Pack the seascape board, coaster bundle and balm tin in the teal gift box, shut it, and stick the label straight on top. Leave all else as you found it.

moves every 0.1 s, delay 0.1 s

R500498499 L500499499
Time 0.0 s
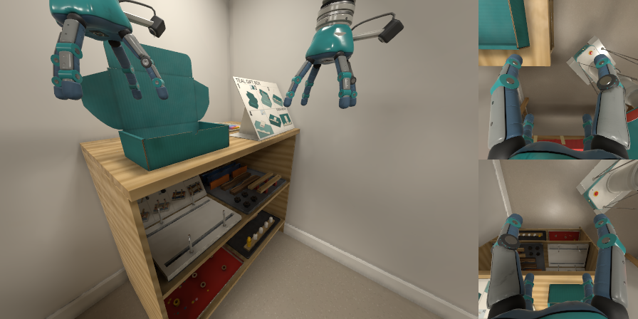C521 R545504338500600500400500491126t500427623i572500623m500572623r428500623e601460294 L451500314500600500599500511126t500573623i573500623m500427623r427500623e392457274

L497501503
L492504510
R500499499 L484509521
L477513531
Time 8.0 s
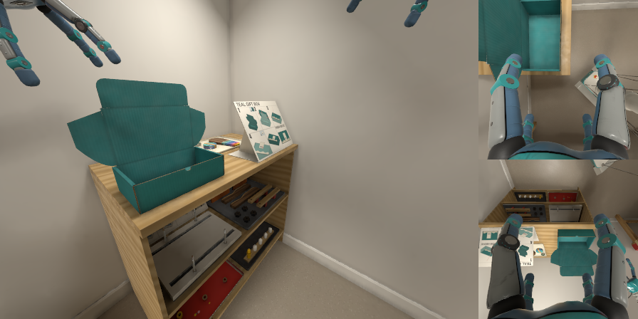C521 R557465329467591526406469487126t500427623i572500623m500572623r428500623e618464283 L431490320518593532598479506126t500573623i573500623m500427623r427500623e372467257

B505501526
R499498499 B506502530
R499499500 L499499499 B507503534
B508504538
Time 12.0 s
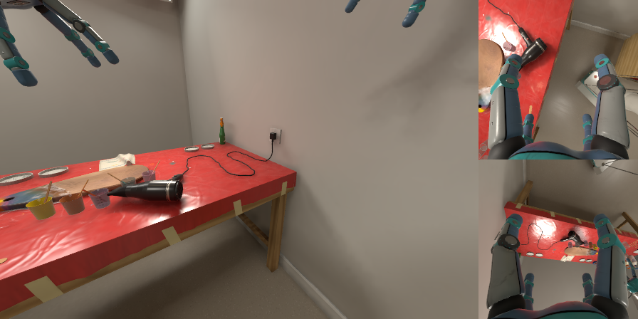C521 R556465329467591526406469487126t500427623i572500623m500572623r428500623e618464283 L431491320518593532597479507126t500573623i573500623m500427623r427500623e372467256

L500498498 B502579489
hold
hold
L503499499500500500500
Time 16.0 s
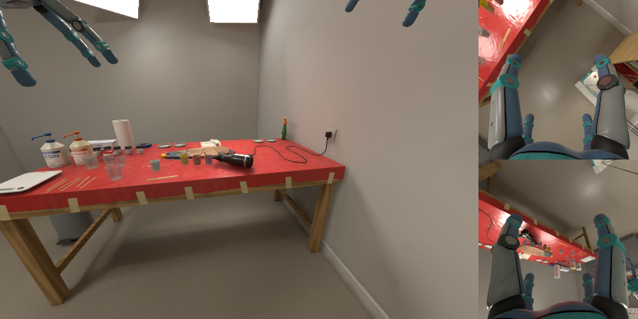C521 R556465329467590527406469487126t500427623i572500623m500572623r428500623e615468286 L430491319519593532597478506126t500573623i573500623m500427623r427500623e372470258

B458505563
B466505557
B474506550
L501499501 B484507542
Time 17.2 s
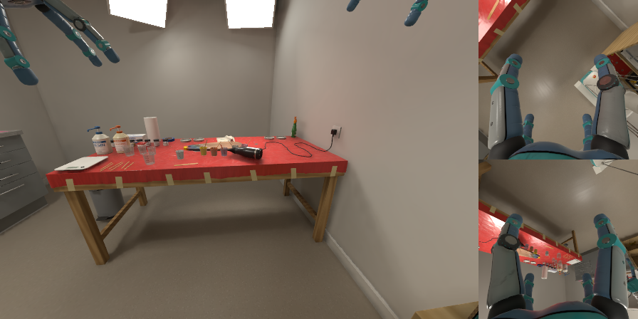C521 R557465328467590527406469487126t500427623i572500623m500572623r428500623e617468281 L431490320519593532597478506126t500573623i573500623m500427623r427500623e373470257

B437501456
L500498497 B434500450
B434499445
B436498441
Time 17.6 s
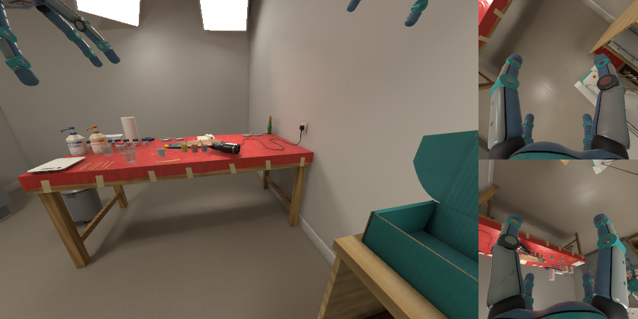C521 R557465328467590527406469487126t500427623i572500623m500572623r428500623e616468286 L431490320519593532597478506126t500573623i573500623m500427623r427500623e373470258

R501500502 L501500502 B439498437
B445497440
B451496442
B460496444
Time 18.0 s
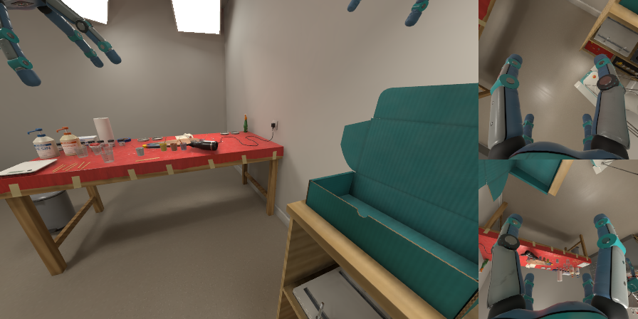C521 R557464328466590527406469487126t500427623i572500623m500572623r428500623e616468286 L431490320519593532597478506126t500573623i573500623m500427623r427500623e373470259

B469496447
B479495454
B490494464
R499500502
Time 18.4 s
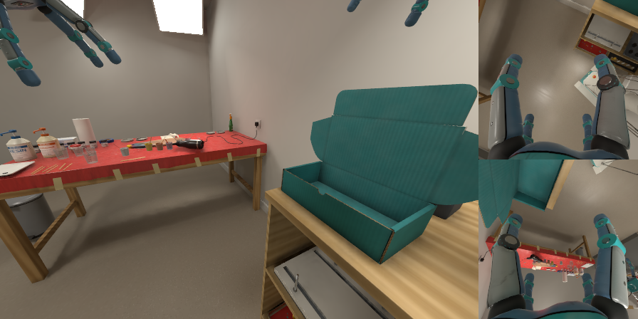C521 R557465328467590527406469487126t500427623i572500623m500572623r428500623e616468284 L431490320519593532597478506126t500573623i573500623m500427623r427500623e373470259

L499500502
R498499501 L498499499
hold
R500497496
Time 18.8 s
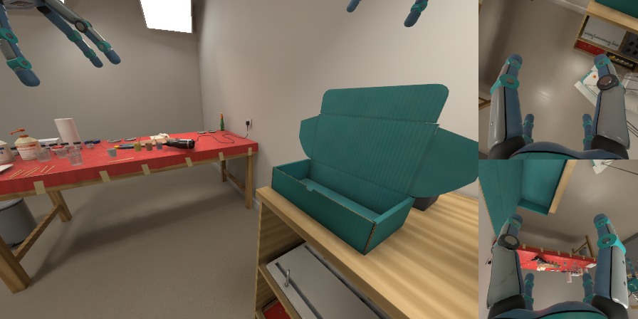C521 R557465329467590526406469487126t500427623i572500623m500572623r428500623e616468285 L431491320519593532597478506126t500573623i573500623m500427623r427500623e373470257

hold
hold
hold
hold
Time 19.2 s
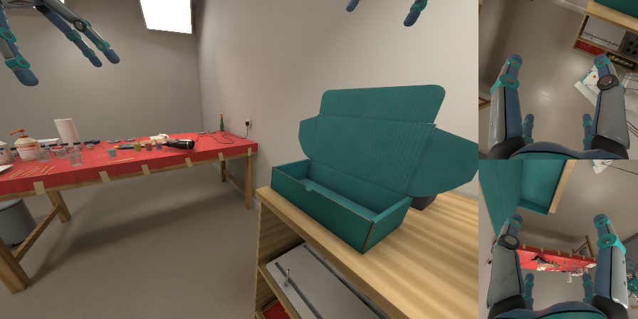C521 R557465329467590526406469487126t500427623i572500623m500572623r428500623e615468285 L431491320519593532597478506126t500573623i573500623m500427623r427500623e373470258

B500500500
Re504493496
Re511484489
Re513480486
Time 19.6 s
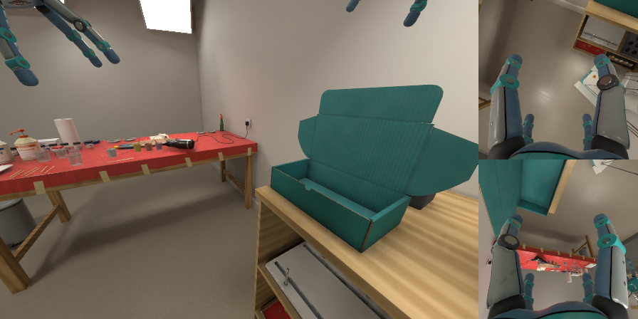C521 R557464329467590527406469487126t500427623i572500623m500572623r428500623e616467285 L431490320519593532597478506126t500573623i573500623m500427623r427500623e373470258

R500499500e511479486
Re509479486
R499498498e507480487
Re506480487
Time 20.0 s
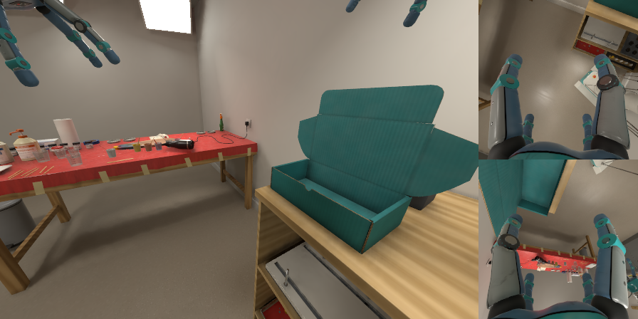C521 R557465329467591526406469487126t500427623i572500623m500572623r428500623e621458279 L431491320519593532597478506126t500573623i573500623m500427623r427500623e373470258

Re505480487
Re504481487
Re502483489
hold
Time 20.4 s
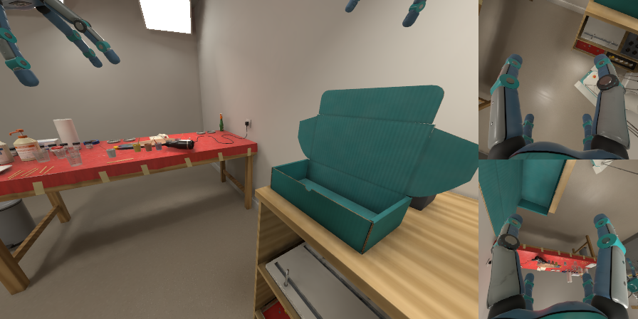C521 R556465329466590526406469487126t500427623i572500623m500572623r428500623e623449273 L431491320519593532597478506126t500573623i573500623m500427623r427500623e373470258

hold
hold
R512505497499501500500
R524512493498503499500
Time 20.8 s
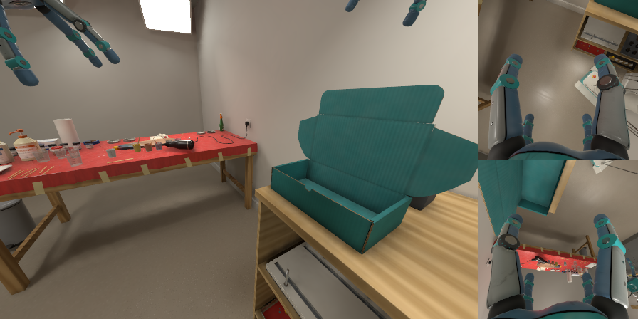C521 R556465329466590526406469487126t500427623i572500623m500572623r428500623e623447272 L431490320519593532597478506126t500573623i573500623m500427623r427500623e373470258

R538519489497505499500e524506473 L500498498
R548524486496507500500
R552527484495508500500
R553528483494509499500
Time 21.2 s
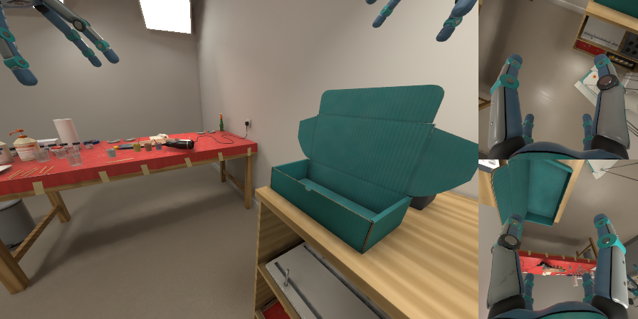C521 R572473325469592525405469495126t500427623i572500623m500572623r428500623e633450261 L431490320519593532597478506126t500573623i573500623m500427623r427500623e372470258

R553527483494510498500
R553528482493512498500
R552528481493513498500 L500499499
R551529480493513498500
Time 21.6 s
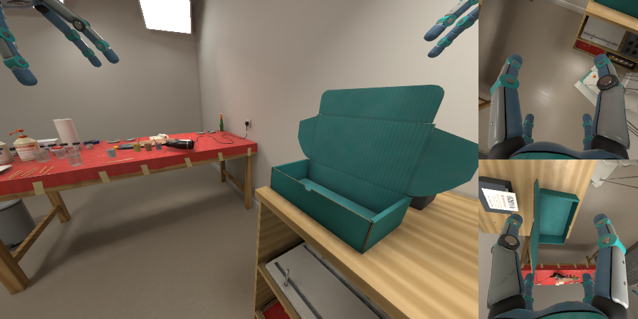C521 R595486317474594521405471513126t500427623i572500623m500572623r428500623e641453244 L431490320519593532597478506126t500573623i573500623m500427623r427500623e372470258

R550530479493513498500
R549531478493514497500
R548532478493514497500
R547534477494514497500
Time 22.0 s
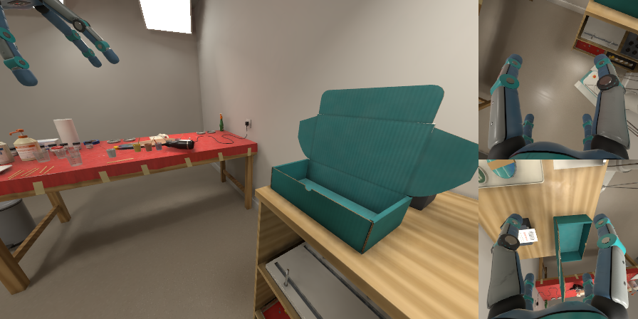C521 R617500308480597515409476535126t500427623i572500623m500572623r428500623e644452230 L431490320519593532597478506126t500573623i573500623m500427623r427500623e372470258

R546535476494515497500 L501499500
R545536476494515496500
R544537476495514496500
R543538477495514497500e501503493
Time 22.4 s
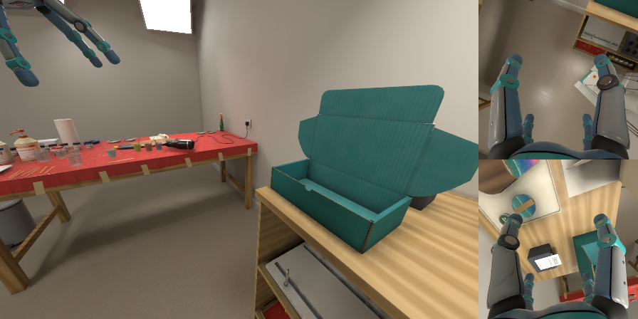C521 R638515298488599510418484556126t500427623i572500623m500572623r428500623e644451222 L431491320519593532597478506126t500573623i573500623m500427623r427500623e373470258

R542538477495513497500 L500498499
R541539477496512496500
R540541476496512496500
R539542476497511496500
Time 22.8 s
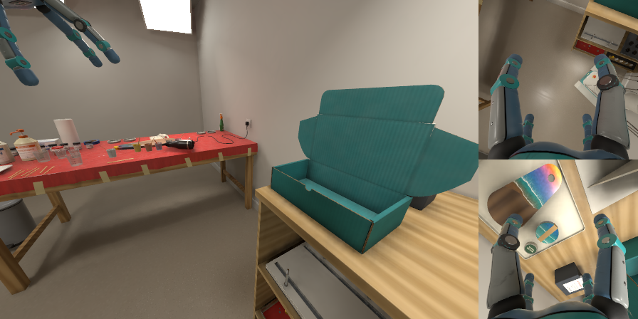C521 R656533288494600504430492571126t500427623i572500623m500572623r428500623e645452221 L431490320519593532597478506126t500573623i573500623m500427623r427500623e373470258

R538543477497510497500
R535541479498509497500
R525533485499506497500
R515523490499503498500
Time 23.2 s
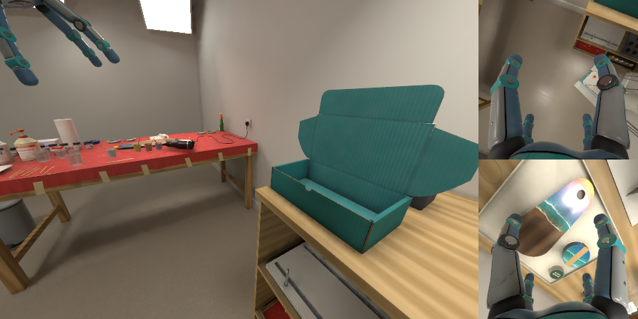C521 R673552278499600500442499581126t500427623i572500623m500572623r428500623e646456226 L431490320519593532597478506126t500573623i573500623m500427623r427500623e373470258

R507511495
R502503497500501500500
hold
hold
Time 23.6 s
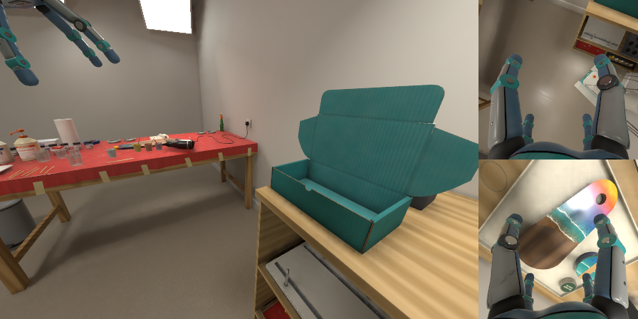C521 R677558275500600500445500583126t500427623i572500623m500572623r428500623e646459229 L431490320519593532597478506126t500573623i573500623m500427623r427500623e373470258

hold
hold
R500499501
hold
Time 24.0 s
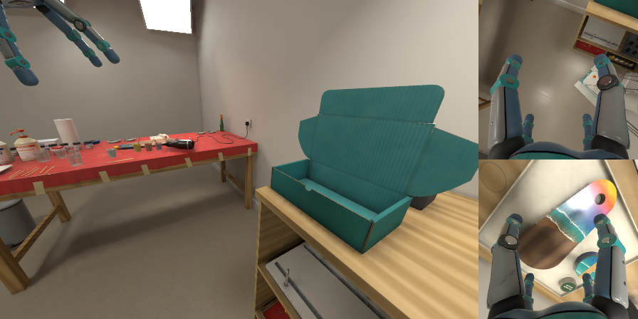C521 R677558275500600500445500583126t500427623i572500623m500572623r428500623e646459229 L431490320519593532597478506126t500573623i573500623m500427623r427500623e373470258

hold
hold
Ri502500499r498500499
Ri508500496r492500496
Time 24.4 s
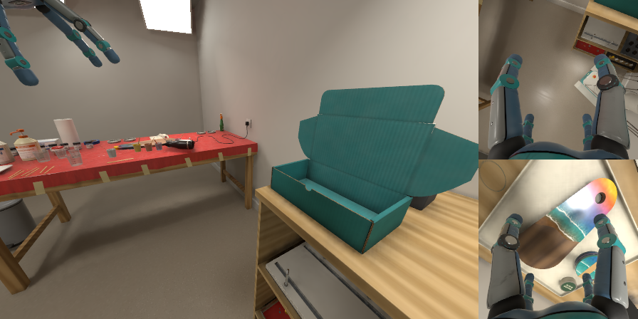C521 R677558276500600500445500583126t500427623i572500623m500572623r428500623e646459230 L431490320519593532597478506126t500573623i573500623m500427623r427500623e373470258

Ri516500491r484500491
Ri516500491r484500491
hold
Ri510500493r490500493
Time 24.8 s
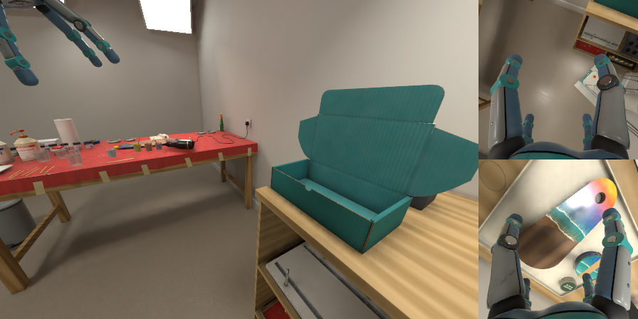C521 R677558276500600500445500583126t500427623i582500618m500572623r418500618e646459230 L431490320519593532597478506126t500573623i573500623m500427623r427500623e373470258

Ri508500494r492500494
hold
hold
R502506497t500508500m500492500
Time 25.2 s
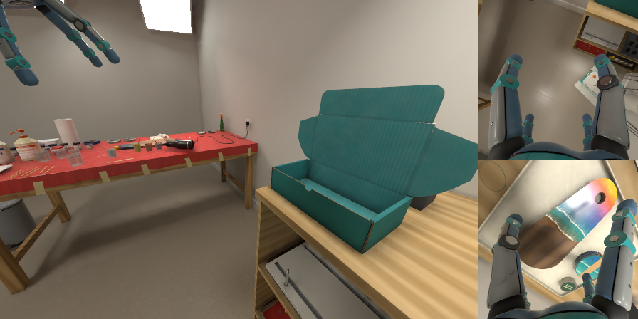C521 R677558276500600500445500583126t500427623i595500610m500572623r405500609e646459230 L431490320519593532597478506126t500573623i573500623m500427623r427500623e373470258

R504515494500501500500t500512500m500488500
R504523494500502500500t500511500m500489500
R502526496500502500500t500509499m500490499
R500522498t500506500m500490500
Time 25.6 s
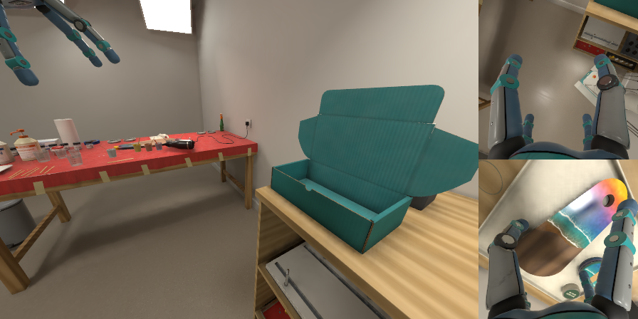C521 R678564274500600500446500584110t500438623i595500609m500562624r405500609e647462232 L431490320519593532597478506126t500573623i573500623m500427623r427500623e373470258

R500516499t500505500m500489500
R500508499t500505500m500495500
Rt500507500m500501500
Rt500508500
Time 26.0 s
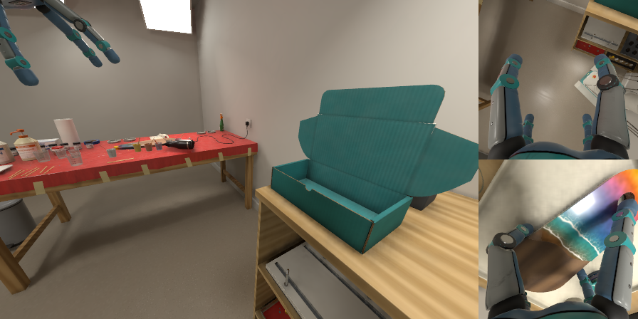C521 R678572274500600500447500585095t500445623i595500609m500554623r405500609e647466236 L431490320519593532597478506126t500573623i573500623m500427623r427500623e373470258

Rt500501500m500490500
Rt500509500i498500501m500471497r502500501
Rt500520498i496500504m500457491r504500504
Rt500525497i494500505m500459491r506500505
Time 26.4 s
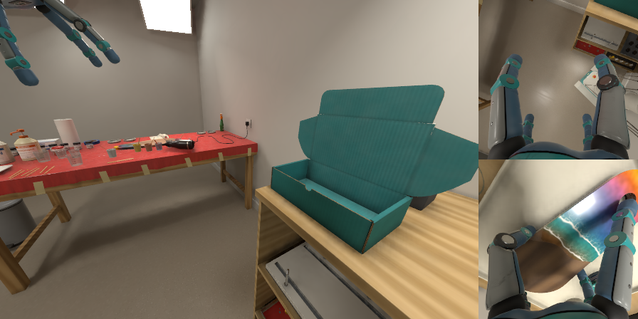C521 R678572274500600500447500585091t500448623i595500610m500552623r405500610e647466236 L431490320519593532597478506126t500573623i573500623m500427623r427500623e373470258

Rt500530495i494500504m500459489r506500505
Rt500531495i494500504r507500505
hold
Ri494500504
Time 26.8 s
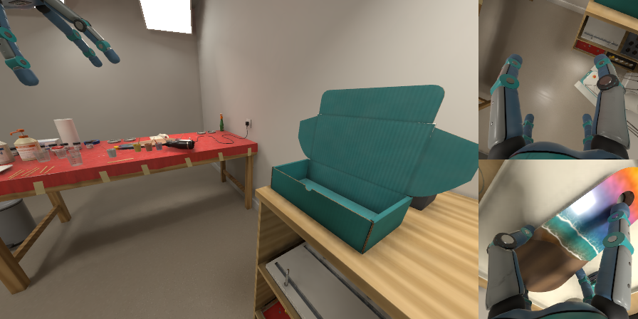C521 R678572274500600500447500585089t500447623i590500614m500550623r409500613e647466236 L431490320519593532597478506126t500573623i573500623m500427623r427500623e373470258

hold
hold
hold
hold
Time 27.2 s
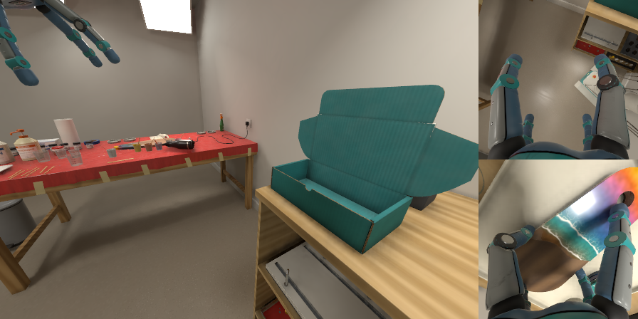C521 R678572274500600500447500585089t500447623i590500614m500550623r409500613e647466236 L431490320519593532597478506126t500573623i573500623m500427623r427500623e373470258

R501499499
R501500498
hold
hold
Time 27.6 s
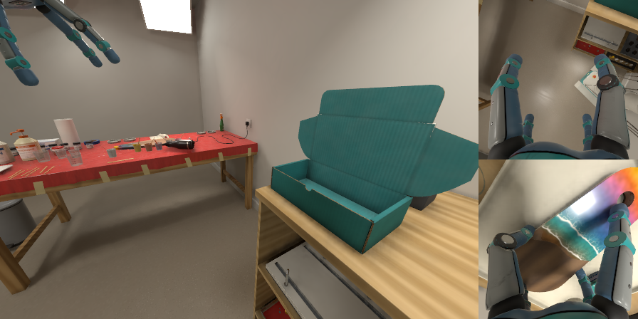C521 R679572274500600500447500585089t500447623i590500614m500550623r409500613e647466236 L431490320519593532597478506126t500573623i573500623m500427623r427500623e373470258

R500490499
R500479499
R497467502500502500500
R492459504500505500500
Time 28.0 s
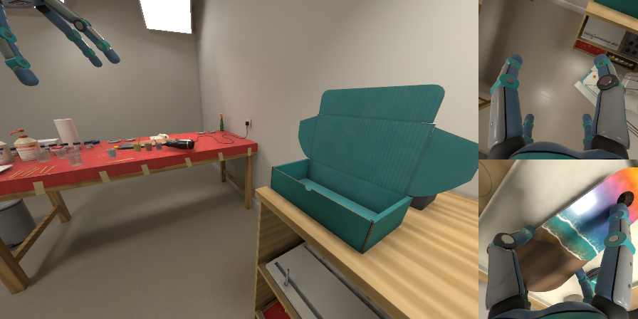C521 R679570273500600499447501585089t500447623i589500614m500550623r409500613e647464234 L431490320519593532597478506126t500573623i573500623m500427623r427500623e372470258

R482453508500508500500
R471450512500510501500
R462452515499511502500
R457455518498512503500
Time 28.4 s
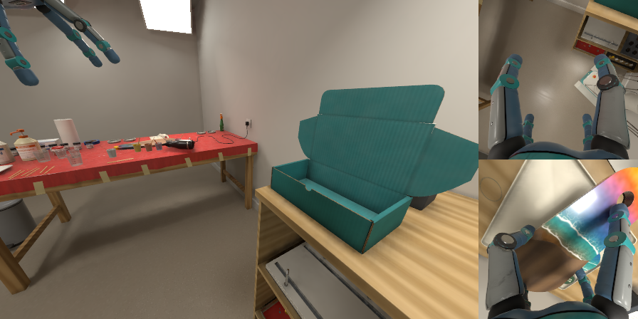C521 R671550277500600499456500590089t500447623i589500614m500550623r409500613e645454224 L431490320519593532597478506126t500573623i573500623m500427623r427500623e373470258

R455460519496514504500
R453464520496515505500
R451466520495516506500
R449467520494517507500
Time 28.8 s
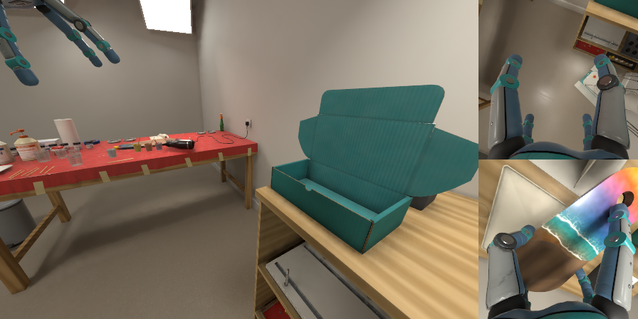C521 R651532285494600496475503597089t500447623i589500614m500550623r409500613e644451222 L431490320519593532597478506126t500573623i573500623m500427623r427500623e373470258

R449470521494517506500
R449472521494517505500
R448472521494518504500
R447473520494518502500
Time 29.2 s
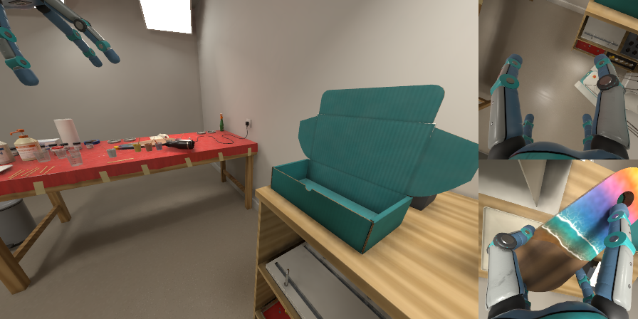C521 R629519294484598490500511599089t500447623i589500614m500550623r409500613e645453229 L431490320519593532597478506126t500573623i573500623m500427623r427500623e373470258

R446474520495518500500e495505533
R445476520496519499500e492502535
R444477519498519497500
R444480519499519495500
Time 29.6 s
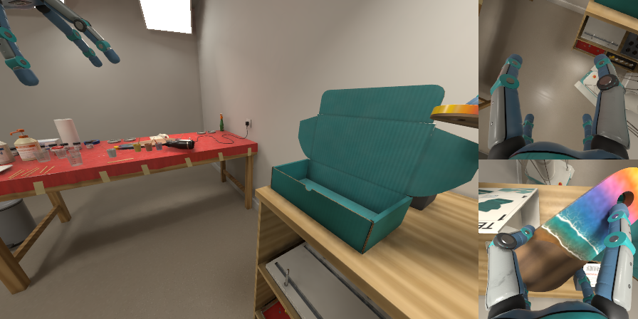C521 R605509304480597487527518594089t500447623i589500614m500550623r409500613e643456243 L431490320519593532597478506126t500573623i573500623m500427623r427500623e373470258

R443486520500519493500
R442493522501519492500
R448506526502519492500
R456520530502518492500
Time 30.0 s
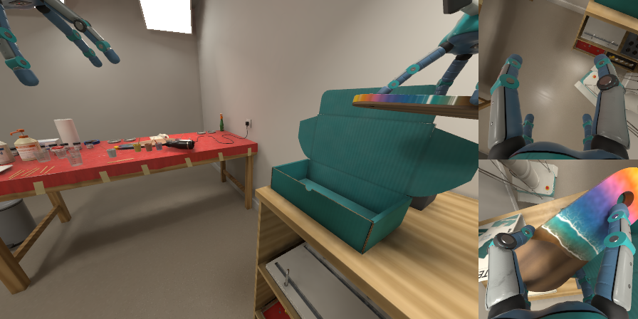C521 R580503313487599492554514583089t500447623i589500614m500550623r409500613e634457263 L431490320519593532597478506126t500573623i573500623m500427623r427500623e373470258

R469533534502517493500e469511538
R481541537503516495500e472514531
R490546538503515496500
R495549536502514497500
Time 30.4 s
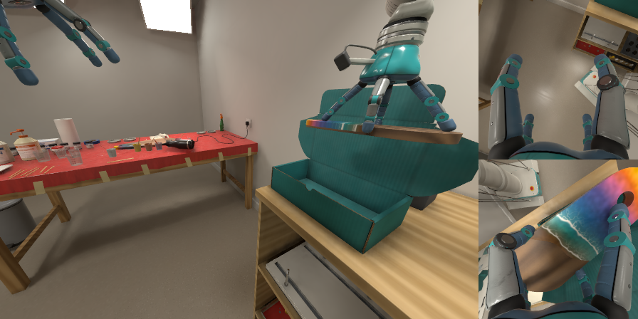C521 R566517328496600497575505566089t500447623i589500614m500550623r409500613e620461280 L431490320519593532597478506126t500573623i573500623m500427623r427500623e373470258

R499551532502513498500
R501550527502511498500
R502541517501508499500
R502530508501505500500
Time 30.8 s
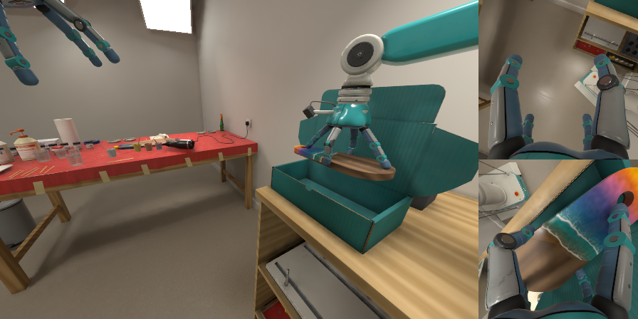C521 R564539343500600499586500551089t500447623i589500614m500550623r409500613e610473289 L431490320519593532597478506126t500573623i573500623m500427623r427500623e373470258

R502516502
hold
hold
hold
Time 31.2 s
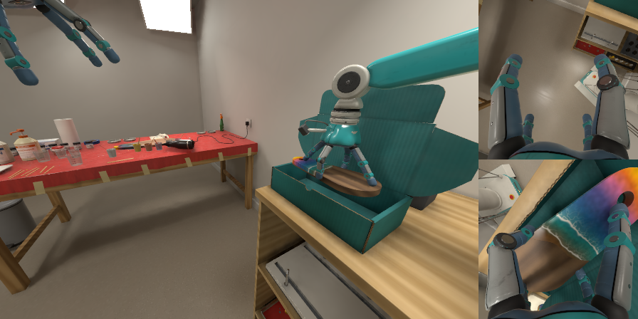C521 R564548345500600500588500547089t500447623i589500614m500550623r409500613e608478290 L431490320519593532597478506126t500573623i573500623m500427623r427500623e373470258

hold
hold
R501497499
hold
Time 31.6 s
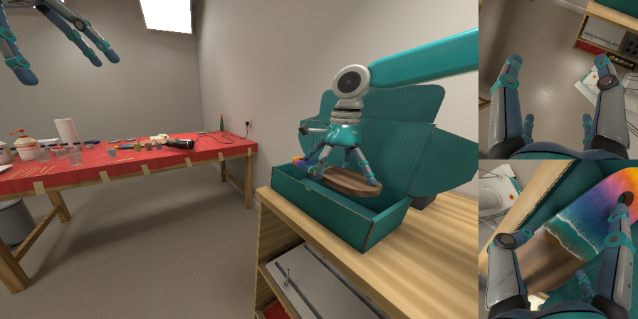C521 R564548345500600500588500547089t500447623i589500614m500550623r409500613e608478290 L431490320519593532597478506126t500573623i573500623m500427623r427500623e373470258

hold
hold
R500509499
R499521499e496510502
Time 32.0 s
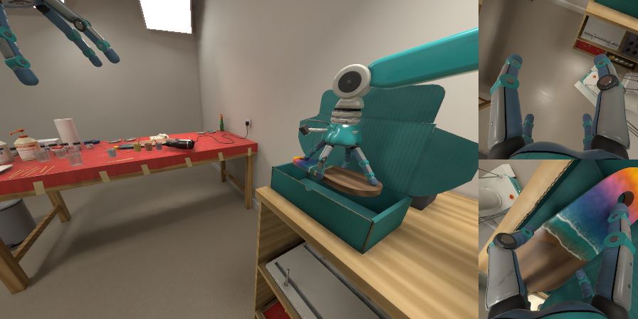C521 R565547345500600500588500547089t500447623i589500614m500550623r409500613e609478290 L431490320519593532597478506126t500573623i573500623m500427623r427500623e373470258

R499529499e494514503
R500531499e494516502
R500533498e493518502
R500531499
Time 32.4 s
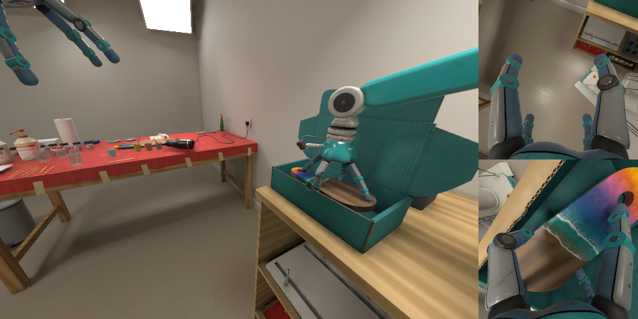C521 R564560345500600500588500547089t500447623i589500614m500550623r409500613e606484291 L431491320519593532597478506126t500573623i573500623m500427623r427500623e373470258

R500525499
R500517499
R500508499
hold
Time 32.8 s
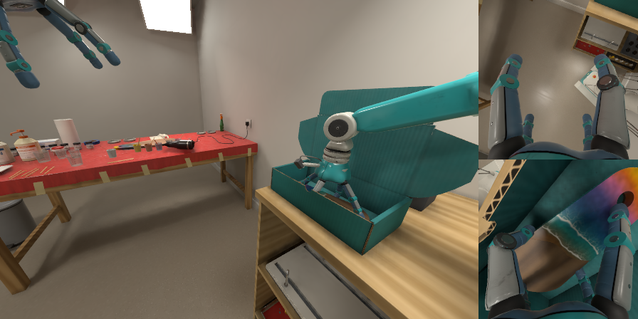C521 R564572345500600500588500547089t500447623i589500614m500550623r409500613e604491291 L431491320519593532597478506126t500573623i573500623m500427623r427500623e373470258

R500498499
hold
hold
R500500499
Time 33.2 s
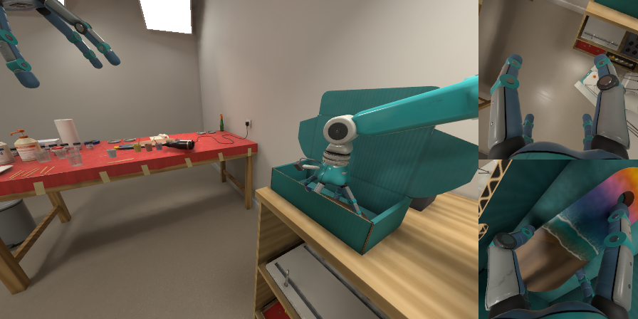C521 R564573345500600500588500547089t500447623i590500614m500550623r410500613e604491291 L431491320519593532597478506126t500573623i573500623m500427623r427500623e373470258

R500502499
R500498499
hold
hold
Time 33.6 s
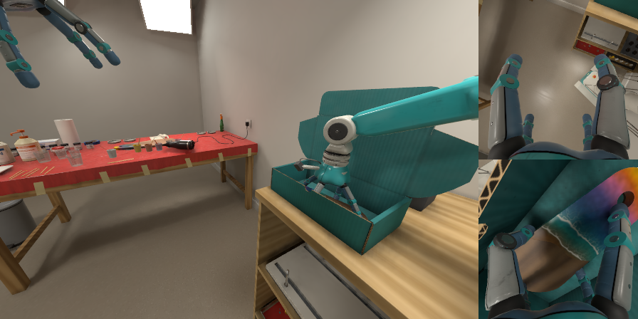C521 R564573345500600500588500547089t500447623i590500614m500550623r410500613e604492291 L431491320519593532597478506126t500573623i573500623m500427623r427500623e373470258

hold
hold
hold
R500497499499501500500t500526497i496500503m500465492r504500503
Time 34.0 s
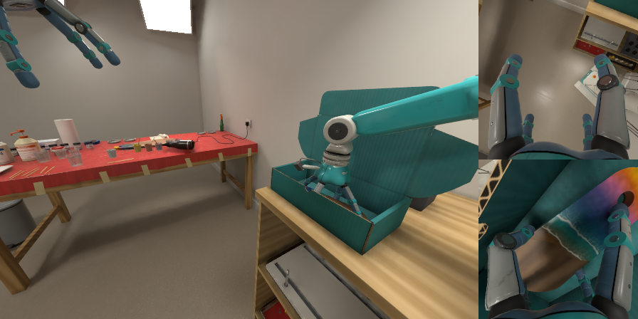C521 R564573345500600500588500547089t500447623i590500614m500550623r410500613e604492291 L431491320519593532597478506126t500573623i573500623m500427623r427500623e373470258

Rt500511500i498500501m500485499r502500501
R500496499500500500500t500499500i499500500m500501500r499500500
R500494499t500498500i499500500m500502500
R500488499t500497500m500503500
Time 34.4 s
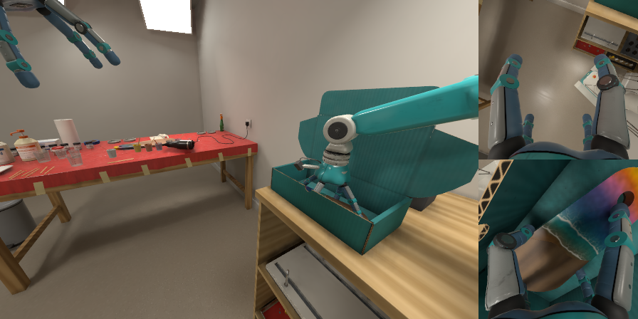C521 R564573345500600500588500547090t500447623i590500614m500550623r410500613e604491291 L431491320519593532597478506126t500573623i573500623m500427623r427500623e373470258

R500482499t500497500i501500500m500503500
R501473499500499500500t500493500i503500499m500508500r498500499
R501462498t500495500i504500497r497500497
R501449496500497500500i505500496r496500497
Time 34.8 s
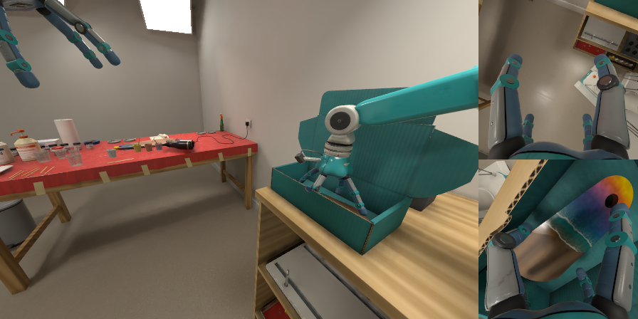C521 R565565345500600500588500547100t500442623i591500613m500555624r408500613e606487291 L431491320519593532597478506126t500573623i573500623m500427623r427500623e373470258

R502440493500496499500r497500497e512466495
R503438488500495499500i505500495
R504438482500494500500i503500497
R508444473499494500500i502500498r498500498
